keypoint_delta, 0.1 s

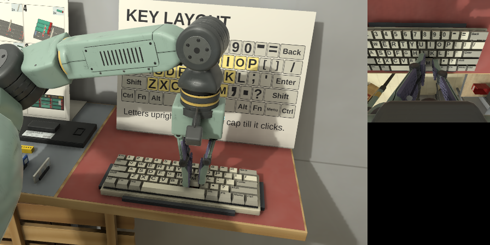R 37 421 539, 0 100 0, 99 0 -14, 14. Camera 474, 2 50 86, 100 -4 0

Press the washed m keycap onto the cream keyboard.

R500501500513500499486500503
